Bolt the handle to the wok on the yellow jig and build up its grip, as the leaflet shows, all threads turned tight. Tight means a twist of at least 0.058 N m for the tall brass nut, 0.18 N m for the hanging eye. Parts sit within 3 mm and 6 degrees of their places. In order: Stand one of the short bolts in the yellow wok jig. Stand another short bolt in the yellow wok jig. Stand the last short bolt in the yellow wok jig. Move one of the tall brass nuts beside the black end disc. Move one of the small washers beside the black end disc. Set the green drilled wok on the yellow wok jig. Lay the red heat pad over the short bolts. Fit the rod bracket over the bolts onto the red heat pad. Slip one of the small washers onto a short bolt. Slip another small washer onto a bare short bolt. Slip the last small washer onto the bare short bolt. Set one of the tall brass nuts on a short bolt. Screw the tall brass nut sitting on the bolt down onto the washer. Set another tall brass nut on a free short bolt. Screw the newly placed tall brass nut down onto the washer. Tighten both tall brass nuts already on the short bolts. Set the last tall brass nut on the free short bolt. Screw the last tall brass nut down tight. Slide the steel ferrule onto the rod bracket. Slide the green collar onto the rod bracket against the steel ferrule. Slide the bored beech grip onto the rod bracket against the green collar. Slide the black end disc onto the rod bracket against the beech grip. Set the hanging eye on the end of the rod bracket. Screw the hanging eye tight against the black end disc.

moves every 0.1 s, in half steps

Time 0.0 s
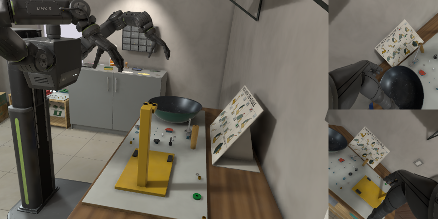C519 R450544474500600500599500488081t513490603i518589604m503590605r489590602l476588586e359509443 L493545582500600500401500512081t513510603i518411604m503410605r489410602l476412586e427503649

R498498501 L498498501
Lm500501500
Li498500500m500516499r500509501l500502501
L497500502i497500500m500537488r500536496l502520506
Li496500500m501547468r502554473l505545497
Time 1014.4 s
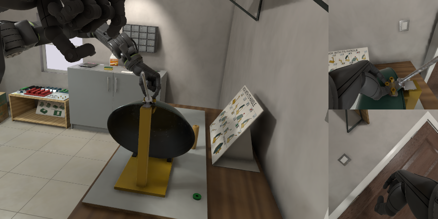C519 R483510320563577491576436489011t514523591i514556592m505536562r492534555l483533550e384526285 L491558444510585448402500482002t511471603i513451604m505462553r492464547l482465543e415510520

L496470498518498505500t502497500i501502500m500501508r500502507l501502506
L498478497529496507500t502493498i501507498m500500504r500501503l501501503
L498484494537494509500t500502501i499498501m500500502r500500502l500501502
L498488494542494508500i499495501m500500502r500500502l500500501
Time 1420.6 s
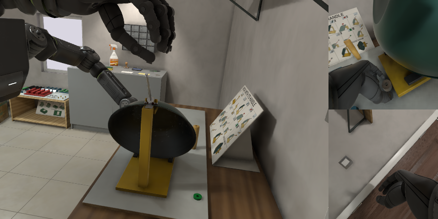C519 R496510329562578491577437489011t513528604i517551606m503551605r490551602l477553592e405538299 L487631490495593463401500514022t513485604i513437606m505463563r492466555l482467550e411548537

hold
Lt500495500i500506500
Lt500496500i500506500
Lt500496500i500506500
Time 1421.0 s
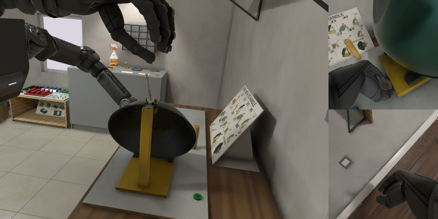C519 R496510329562578491577437489011t513528604i517551606m503551605r490551602l477553592e405538299 L487631490495593463401500514015t513481604i513443606m505463563r492466555l482467550e411548537

Lt499496500i500506500
Lt500495500i501507500
L498500501t500497499i501506498m500500499
Lt501492498i502510497m500500497r500500498l500500498
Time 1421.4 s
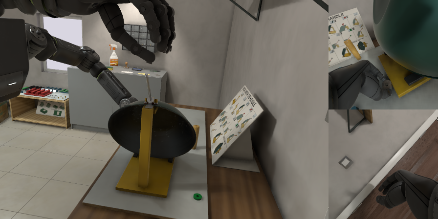C519 R496510329562578491577437489011t513528604i517551606m503551605r490551602l477553592e405538299 L487631490495593463401500514011t513479605i513447606m505463563r492466555l482467550e411548537

Lt501491497i501510496
Lt500489497i501510497m500500497r500500498l501500498
Lt500491498i501508497m500500497r500500498l501500498
Lt500494499i501505499r500500498
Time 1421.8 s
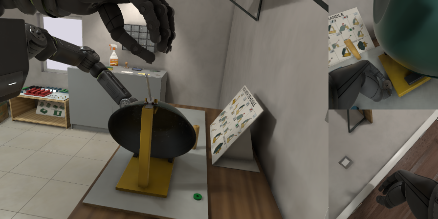C519 R496510329562578491577437489011t513528604i517551606m503551605r490551602l477553592e405538299 L487631490495593463401500514010t513479604i513448606m506463559r492466553l483467548e411548537

Lm500500497r500500498l500500498
Lr500499498l500499499
Lm500500499
hold
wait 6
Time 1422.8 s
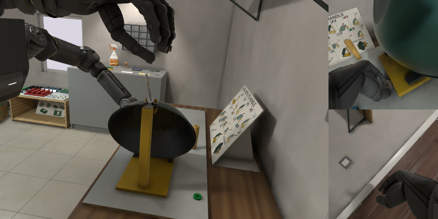C519 R496510329562578491577437489011t513528604i517551606m503551605r490551602l477553592e405538299 L487631490495593463401500514011t513479604i513448606m506463556r492465550l482466546e411548537

L499484503
L500468507
L499456510
L498458508498500501500
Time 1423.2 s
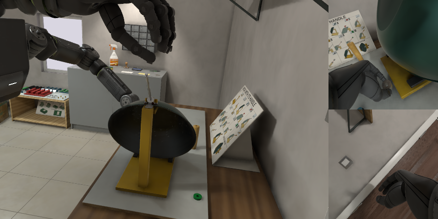C519 R496510329562578491577437489011t513528604i517551606m503551605r490551602l477553592e405538299 L487626491495593463401500514011t513479604i513448606m506463556r492465550l482466546e410546538

L499470506
hold
hold
hold
L497498499
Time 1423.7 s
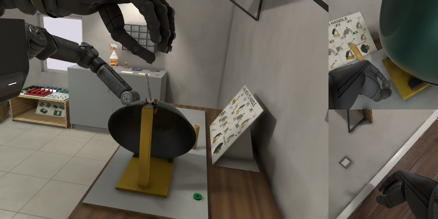C519 R496510329562578491577437489011t513528604i517551606m503551605r490551602l477553592e405538299 L487624492494592462401500514011t513479604i513448606m506463556r492465550l482466546e409544539

hold
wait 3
L499478498502500499500
L501456497
L504422492504500499500
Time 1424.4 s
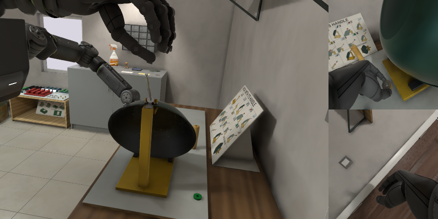C519 R497510329562578491577437489011t513528604i517551606m503551605r490551602l477553592e405538299 L487622492494593463401500514011t513479604i513448606m506463556r492465550l482466546e409543540

L507396488507502500500
L510376486509504499500
L512368485511504498500t501493499i500507498
L512364485511504498500t501492499i501508498
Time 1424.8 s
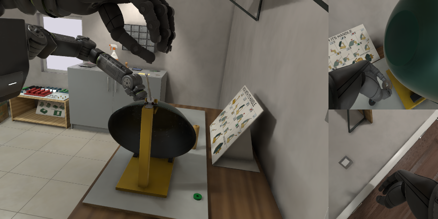C519 R496510329562578491577437489011t513528604i517551606m503551605r490551602l477553592e405538299 L489602490495594467401500516011t513479604i513448606m506463556r492465550l482466546e406536542

L512362485511504498500t501491498i501509497m500500499r500500499l500500499
L512362485509504499500t501490498r500499498
L510364486510504501500t501489498i501510497m500500498l500500498
L511364483510504501500t501489497m500500498r500499498
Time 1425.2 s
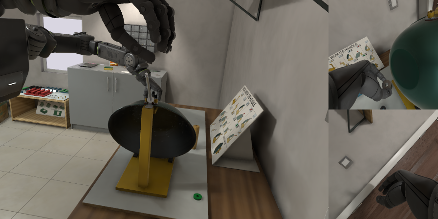C519 R496510329562578491577437489011t513528604i517551606m503551605r490551602l477553592e405538299 L492579488495596474402500518010t513478605i513448606m506463555r492464549l482466545e406532542

L512362485511504498500m500500498e532488491
L512362485511504498500l500499499e539488486
L512362485511504498500
L509364482510504501500
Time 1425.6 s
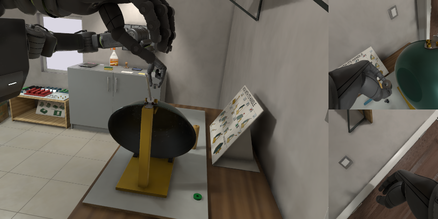C519 R496510329562578491577437489011t513528604i517551606m503551605r490551602l477553592e405538299 L494556486495598480402499520010t513478604i513448606m506463554r492464548l482465543e412530540

Re500500500 L509366474512502499500e565476468
Re499500498 L506376455513502498500e566452466
L501388432515502497500e560414460
L494408408517500496500e552394456
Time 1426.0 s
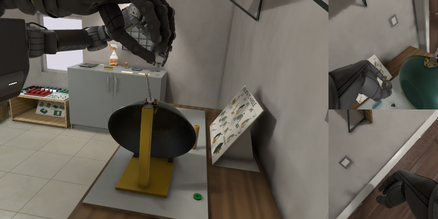C519 R497510329562578491577437489011t513528604i517551606m503551605r490551602l477553592e404538299 L496535479495599487402498521010t513478604i513448606m506463554r492464548l482465543e422523535

L489422390518498495500e547382447
L485432380518496495500t501492498i502510497m500499499r500500499e545380434
L485440376518496495500t501491498i502511497e542380422
L483442374519498497500e536378406
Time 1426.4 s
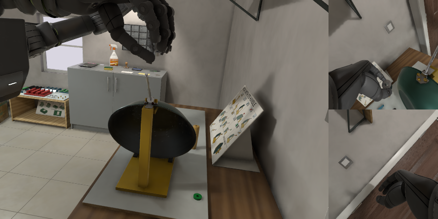C519 R496510329562578491577437489011t513528604i517551606m503551605r490551602l477553592e404538299 L494523460497600498402498520010t514478604i513448606m506462553r492464547l482465543e430503525

L485444373519498497500t500490498e527376393
L484450371519498497500t500492498i501509497e516374379
L483458367520496494500t500494499i501506498m500501501r500500501e503378364
L483478367524496493500m500501502r500501502l500501501e495388347
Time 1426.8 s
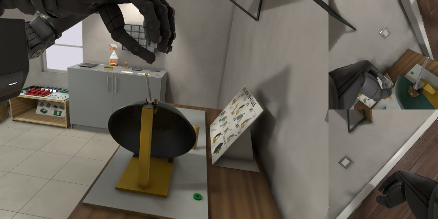C519 R497510329562578491577437489011t513528604i517551606m503551605r490551602l477553592e404538299 L492516441499600508402497518011t513478605i513448606m506462553r492464547l482465543e433482505

L482500365526494492500m500501503l501501502e486402331
L485526369529494493500t501492498i501508498e481422320
L485544373531492492500t501491498e490454319
L486556382529494493500t501490498i501509497m500500499l500499500e502488330
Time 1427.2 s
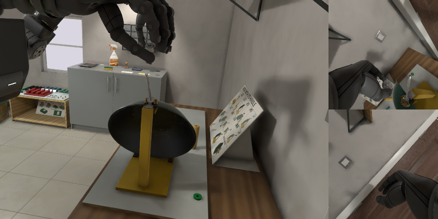C519 R496510329562578491577437489011t513528604i517551606m503551605r490551602l477553592e404538299 L490517416502596527401498514010t513478605i513448606m506463556r492465549l482466545e431467476

L487560393527494494500t501490498i501511497r499499499l500499499e504510344
L492558433520496494500m500499498e496512385
L495548474512498497500r500499498l500500499e493506435
L497530502t500491498i501509497l500500499e496502476
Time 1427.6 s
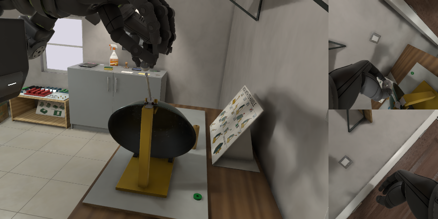C519 R497510328562578491577437489011t513528604i517551606m503551605r490551602l477553592e404538299 L489527403504592540401500510010t513478605i513448606m506462554r491464548l482465544e430468455

L497514509502500499500t500492498i501508497e501502494
L497504507t500495499i501506498m500501501r500500501l500500501
Lt500494499m500501502r500501502
Lm500501503r500501503l501501502
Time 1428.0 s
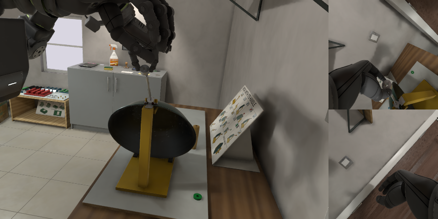C519 R496510329562578491577437489011t513528604i517551606m503551605r490551602l477553592e404538299 L489529404504591540401500510011t513479605i513448606m506463554r492464548l482465544e430468454

Li501505499
hold
hold
hold
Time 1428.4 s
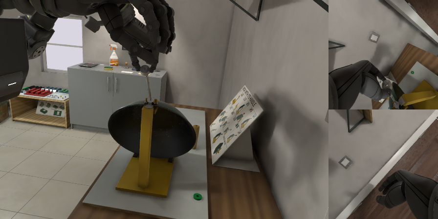C519 R496510329562578491577437489011t513528604i517551606m503551605r490551602l477553592e404538299 L489529403504591541401500510010t513478605i513447606m506463556r492465550l482466545e430468454

L498498504
hold
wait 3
L497498507
hold
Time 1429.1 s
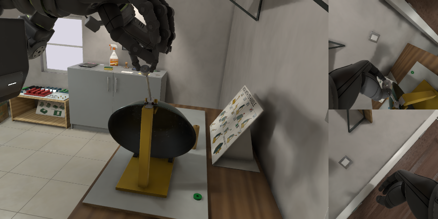C519 R496510329562578491577437489011t513528604i517551606m503551605r490551602l477553592e404538299 L489529404504591541401500510010t513478605i513447606m506463556r492465550l482466545e430468455

hold
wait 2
L498500504
L497502507
L499502510
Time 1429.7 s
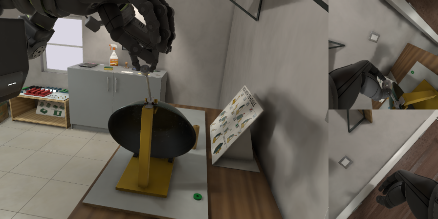C519 R496510329562578491577437489011t513528604i517551606m503551605r490551602l477553592e404538299 L489529404504591541401500510010t513478605i513447606m506463556r492465550l482466545e430468455

L501502512
L501502512
L499504510
L498506508
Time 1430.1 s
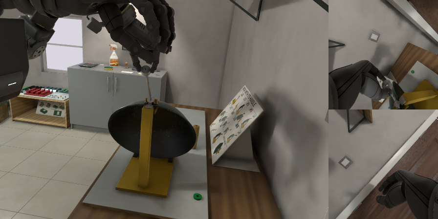C519 R496510329562578491577437489011t513528604i517551606m503551605r490551602l477553592e404538299 L489530406504591540401500510010t513478605i513447606m506463556r492465550l482466545e430468456

L499506510
L498508511
L499508513
L499508513
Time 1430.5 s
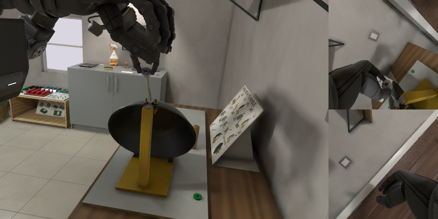C519 R496510329562578491577437489011t513528604i517551606m503551605r490551602l477553592e404538299 L489531407504591541401500510010t513478605i513447606m506463556r492465550l482466545e430468457

L499508513
L498506511
hold
hold
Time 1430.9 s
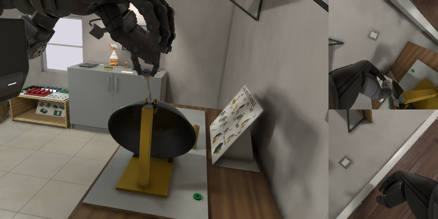C519 R496510329562578491577437489011t513528604i517551606m503551605r490551602l477553592e404538299 L489533408504591540401500510010t513478605i513447606m506463556r492465550l482466545e431468458

hold
L499512517
L501526531
L502540547
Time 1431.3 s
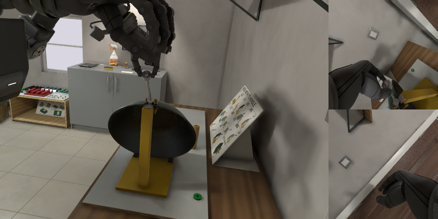C519 R496510329562578491577437489011t513528604i517551606m503551605r490551602l477553592e404538299 L490534410504591540401500510010t513478605i513447606m506463556r492465550l482466545e431468460

L502548554e523516538
L502552557e526520543
L503554558502500499500e532526548
L504552557e532530551
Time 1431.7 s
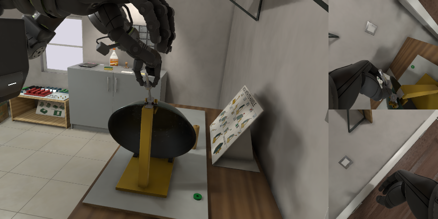C519 R496510329562578491577437489011t513528604i517551606m503551605r490551602l477553592e404538299 L490542418504591540401500510010t513478605i513447606m506463556r492465550l482466545e435470467

L504552557
L502550554
L502546549
L501536540
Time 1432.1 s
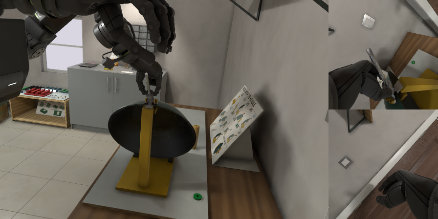C519 R496510329562578491577437489011t513528604i517551606m503551605r490551602l477553592e404538299 L491552428505591541401501511010t513478605i513447606m506463556r492465550l482466545e439474474

L499526532
L499514520
hold
hold
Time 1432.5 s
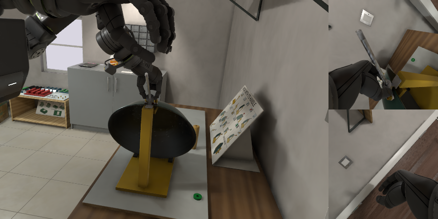C519 R496510329562578491577437489011t513528604i517551606m503551605r490551602l477553592e404538299 L492555431505591541401500511010t513478605i513447606m506463556r492465550l482466545e439476476

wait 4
Lt500497499i500503499
Lt500499500i500500501
Lt500501500i500499500
Lt500502500i500499500
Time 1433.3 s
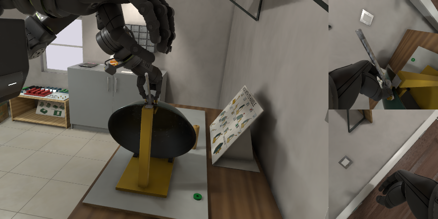C519 R496510329562578491577437489011t513528604i517551606m503551605r490551602l477553592e404538299 L492555432505591541401500510011t513478605i513445607m506463556r492465550l482466545e439476476

Lt500503500i500498499
Lt500503500i500497500
Lt500506500i500491499m500500502r500500502l500500501
Lt500504500i500493500m500499503r500501503
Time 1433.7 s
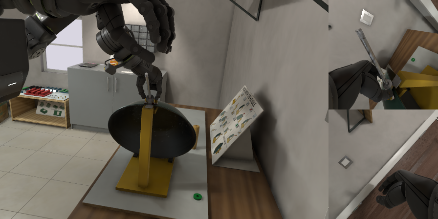C519 R496510329562578491577437489011t513528604i517551606m503551605r490551602l477553592e404538299 L492555432505591541401500510017t513482605i513442606m506463557r492465551l482466546e439476476

Lt500502499i500496499m499500504r500502503l500500501
Lm499500504r500501503l500500501
Lt500499500l500500501
Ll500500501
Lr500500501l500500501
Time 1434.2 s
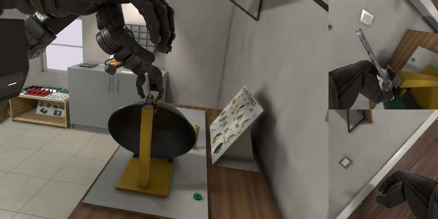C519 R496510329562578491577437489011t513528604i517551606m503551605r490551602l477553592e404538299 L492555432505591541401500510020t513483605i513438605m505463562r492467555l482466548e439476476

Ll500500501
Ll500501503
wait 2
Rt500496501i500506501m500497498r500499499
Rt500484502i499518502m501488488r500492494l502496498
Rt500471501i497530500m502484472r502481477l505485489
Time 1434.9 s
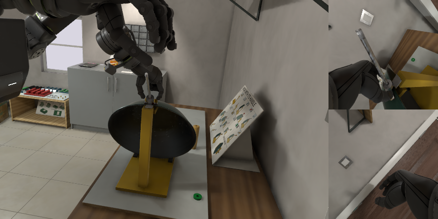C519 R496510329562578491577437489021t513519606i517562607m504543598r490546599l478550591e404538299 L492555432505591541401500510020t513483605i513438605m505463562r492467555l482467550e439476476

Rt500467498i496531497m502489464r502483464l507479473
Rt500475497i496521496m501496473r501493464l504485465
Rr500500478l501495473
Rm500500496r500502490l499502486
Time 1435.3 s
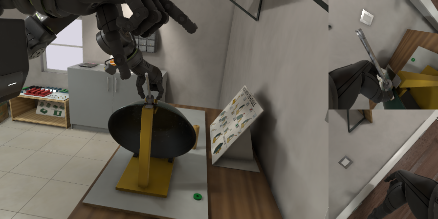C519 R496510329562578491577437489059t512490603i513588604m505535565r492533559l482532555e404538299 L492555432505591541401500510020t513483605i513438605m505463562r492467555l482467550e439476476

Rm500501497r500500496l500500496
Rl500500498
Rr500500498
Rl500500498
hold
Rt500504501i500490501 L498494501
Rt500510501i500485501 L498478501
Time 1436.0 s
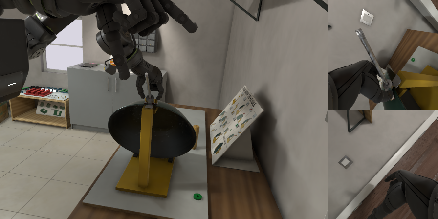C519 R496510329562578491577437489059t512490603i513586604m505536563r492534555l482532551e404538299 L492555432505591541401500511020t513483605i513438605m505463562r492467555l482467550e439476476

Rt500512501i500484501 L500458507497502499500
Rt500513500i500486500 L503434519493502497500
Rt500512500i500493500 L511430541489504495500
Rt500511500i500495500 L523448571480508492500e478514611
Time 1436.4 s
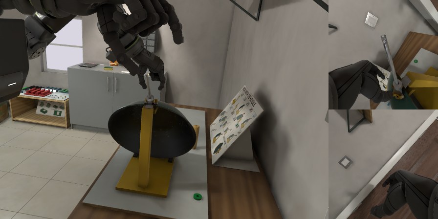C519 R496510329562578491577437489037t513503604i513569605m505536563r492534555l482532551e404538299 L492548433506592539401501511020t513483605i513438605m505463562r492467555l482467550e436473482

Rt500505500i500495500m500500499l500501499 L535476599471512488500e486558656
Rt500499500i500499500 L541496617465514487500e487600682
Rt500502500 L543508623464514486500e478630680
Rt500504500i500496500 L543514623464512486500e465642660
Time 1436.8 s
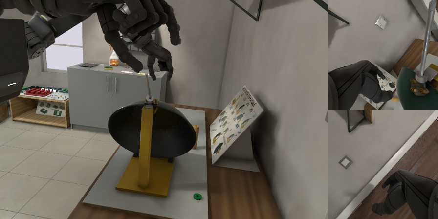C519 R496510329562578491577437489029t513509604i513565605m505536562r492534555l482533550e404538299 L499543448514596523402510517020t513483605i513438605m505463562r492467555l482467550e433486510

Rt500501500i500500501m500500501 L541522619467512486500e452630630
Rt500502500i500498500 L537532610470510487500
Ri500502500 L530534593475508488500
Rt500501500 L524530568480506492500
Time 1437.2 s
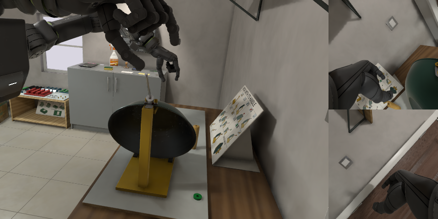C519 R496510329562578491577437489025t513513604i513564605m505536563r492534555l482533550e404538299 L507548468522597501405522521020t513483605i513438605m505463562r492467555l482467550e424506530

L515522545487504494500
L508512523492502496500
hold
hold
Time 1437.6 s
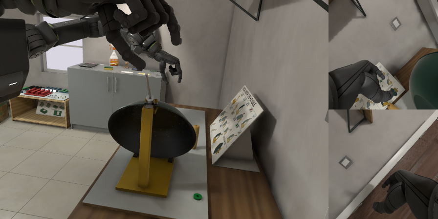C519 R497510329562578491577437489025t513513604i513565605m505536563r492534555l482533550e404538299 L510551474525597494406526522020t513483605i513438605m505463562r492467555l482467550e421510533

hold
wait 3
L498498497
hold
hold
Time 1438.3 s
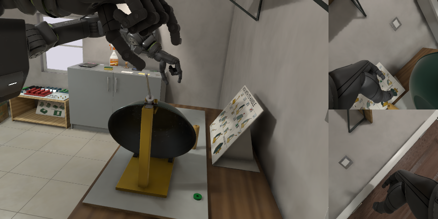C519 R496510329562578491577437489025t513513604i513565605m505536563r492534555l482533550e404538299 L510551474525597494406526522020t513483605i513438605m505463562r492467555l482467550e421510533

hold
L497498499
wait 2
B502506500
B506518500
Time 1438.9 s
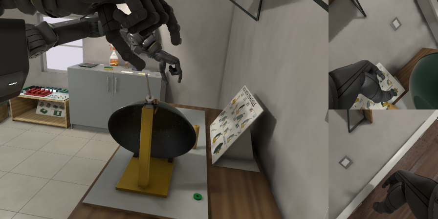C519 R496510329562578491577437489025t513513604i513565605m505536563r492534555l482533550e405538299 L510551474525597494406526522020t513483605i513438605m505463562r492467555l482467550e422510534

B511532500
B516544500
B518552500
B519554500
